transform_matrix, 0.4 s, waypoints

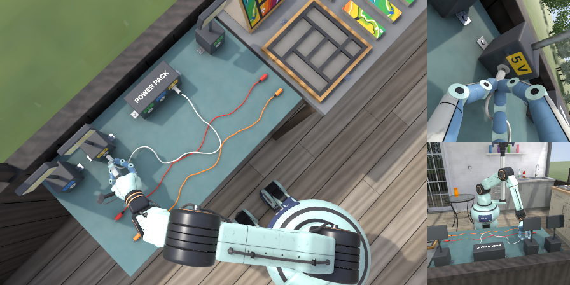R 577 289 865, 90 -7 -44, 15 -89 44, 1, tips 0 -9 146, 6 3 145, -8 7 146. Base. Camera 292 104 1914, 10 -10 -99, -69 -73 0
matrix: 0.418 0.145 0.897 0.577 0.460 -0.885 -0.071 0.289 0.784 0.442 -0.436 0.865; gripper: 0.001; thumb: 0.000 -0.009 0.146; index: 0.006 0.003 0.145; middle: -0.008 0.007 0.146
base: 0.000 0.000 0.000

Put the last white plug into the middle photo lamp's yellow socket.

matrix: 0.369 0.118 0.922 0.598 0.464 -0.883 -0.073 0.290 0.805 0.455 -0.380 0.864; gripper: 0.000; thumb: 0.000 -0.005 0.144; index: 0.003 0.002 0.144; middle: -0.003 0.002 0.143
